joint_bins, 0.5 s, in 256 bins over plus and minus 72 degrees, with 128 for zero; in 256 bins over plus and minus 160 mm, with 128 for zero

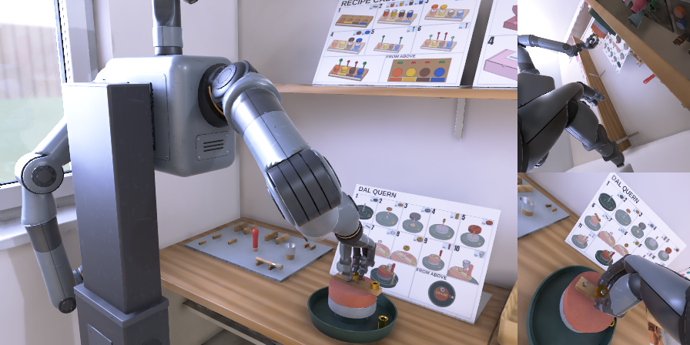R joints -41 59 -18 128 -1 -38 56, 338 -330 126, 0 0 -100, 100 -3 0, 20, tips 17 30 123, 25 67 124, 6 65 124, -13 40 66. L joints -53 13 -20 63 -9 104 -91, 91 265 114, 88 34 32, -28 93 -22, 96, tips 17 13 122, 29 -106 123, 6 -107 125, -18 -107 121. Torso joints 852. Base. Camera -547 -792 614, 73 64 -23, 66 -75 0

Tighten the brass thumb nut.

148 66 122 117 84 50 183 10 128 132 126 127 126 127 128 125 127 128 128 125 128 128 128 128 128 128 128 255 128 128 128 128 128 128 128 128 128 128 128 128 129 128 128 128
